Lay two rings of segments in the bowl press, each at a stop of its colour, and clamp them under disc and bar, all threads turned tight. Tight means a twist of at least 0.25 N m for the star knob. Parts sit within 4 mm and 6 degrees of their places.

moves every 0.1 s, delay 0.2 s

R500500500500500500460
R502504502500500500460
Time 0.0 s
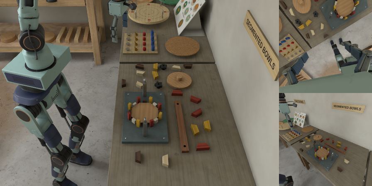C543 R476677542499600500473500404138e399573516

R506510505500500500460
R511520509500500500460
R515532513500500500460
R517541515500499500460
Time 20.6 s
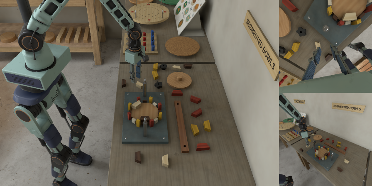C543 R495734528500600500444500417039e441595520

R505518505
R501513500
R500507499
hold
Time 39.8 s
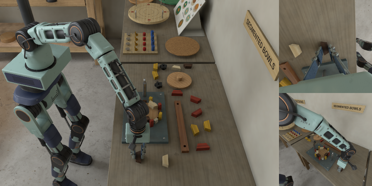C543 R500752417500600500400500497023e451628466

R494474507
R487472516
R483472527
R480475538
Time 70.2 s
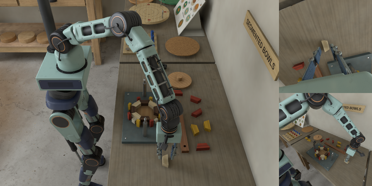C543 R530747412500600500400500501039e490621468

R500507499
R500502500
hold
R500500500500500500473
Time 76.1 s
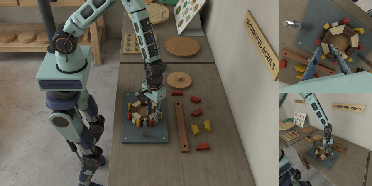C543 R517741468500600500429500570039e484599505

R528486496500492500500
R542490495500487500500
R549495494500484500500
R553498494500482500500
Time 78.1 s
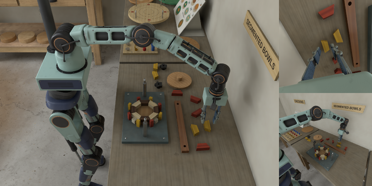C543 R584744461500600500400500502042e506646492

hold
R500506501
R500513502
R501518502500499500500
R501517501
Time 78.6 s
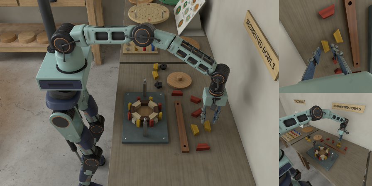C543 R584745462500600500400500502042e507646492

R500513499
R500507499
R500503500
hold
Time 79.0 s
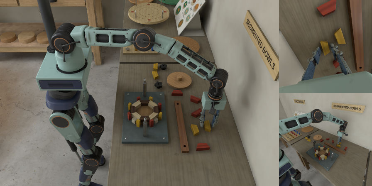C543 R584752462500600500400500501042e507651491

R500500500500500500472
R500500500
hold
hold
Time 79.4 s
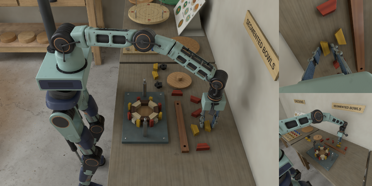C543 R584753462500600500400500501042e507652491

hold
hold
hold
hold
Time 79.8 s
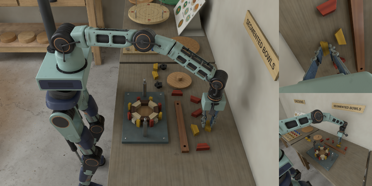C543 R584753462500600500400500501025e507652491

R500492500
R499482500
R495469501500502500500
R489463502500504501500
R478462504500506501500
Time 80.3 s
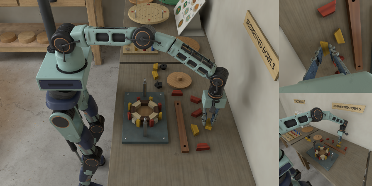C543 R584748462500600500400500502025e507649492

R466466507500507501500
R457472509500508500500e479442523
R452479509500508501500
R449484509500508501500
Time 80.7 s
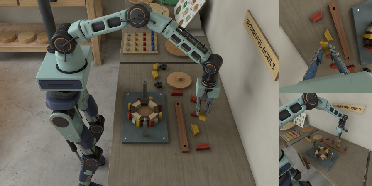C543 R573732464501600500401501511025e502627497

R449487509501508501500
R448490509501508502500
R449493510500508502500
R449496510500508501500
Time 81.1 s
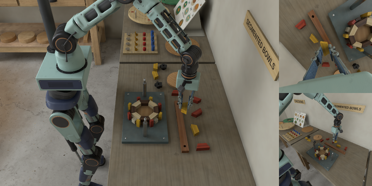C543 R548724468501600500403501525025e487602506

R449498509500508501500
R456504508500506502500
R466510506500504502500
R481515503
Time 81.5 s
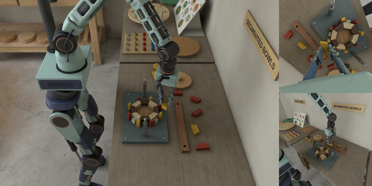C543 R529723471501600500406501535025e478593509

R493516501
R498512500
R499506500
R500502500
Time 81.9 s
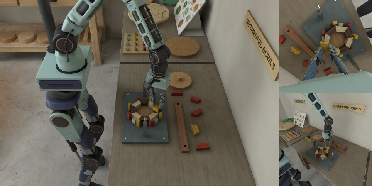C543 R522729472500600500407500537025e477592508

hold
hold
R500500500
hold
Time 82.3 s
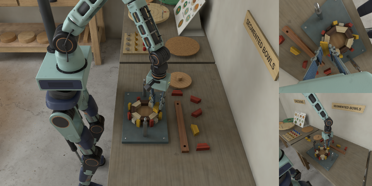C543 R522730472500600500407500537025e478593508

hold
R500505501
R500509502
R500511501
R500512500
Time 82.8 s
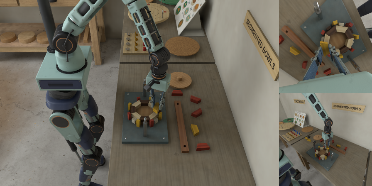C543 R522732473500600500407500537025e478593508

R500511500
R501510500
R501508500
R500505499
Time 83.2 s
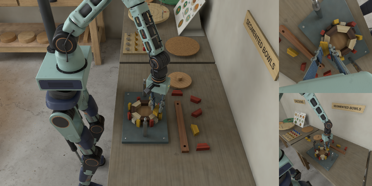C543 R522736473500600499407500537025e481595507

R500501499500500499500
hold
hold
R501501500
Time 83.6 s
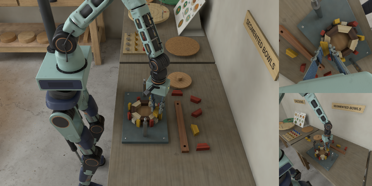C543 R522738473500600500407500537025e482597506

hold
R501501500
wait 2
R501501500500500500516
hold
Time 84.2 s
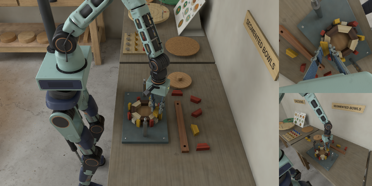C543 R522738473500600500407500537025e482597506

R500501500
hold
hold
hold
